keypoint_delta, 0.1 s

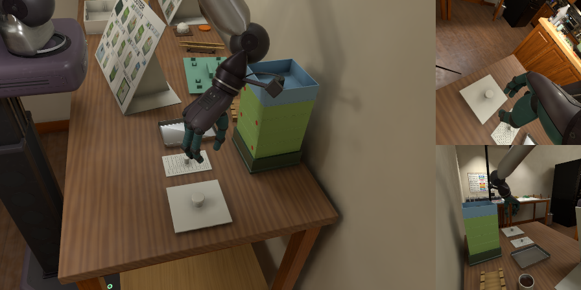R 7 482 518, 4 100 1, -78 4 -62, 35, tips 15 22 124, 23 72 125, 6 72 126, -10 41 65, -22 39 58. Base. Camera 625, 4 67 74, 100 -6 0

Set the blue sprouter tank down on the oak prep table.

R516437535521495504506503511t500500500i500501500m500500500r500499501l501500501
